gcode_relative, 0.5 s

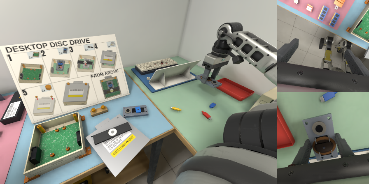R 263 -631 90, 0 1 -100, 22 97 1, 55. L 371 253 257, 0 0 -100, 0 -100 0, 110. Head -40 38. Camera 106 -55 393, 60 -51 -62, -64 -77 0

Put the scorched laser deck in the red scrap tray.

T1 G91 G1 X-60.8 Y-105.9 Z-1.8 A0.0 B0.0 C0.0 S45.0
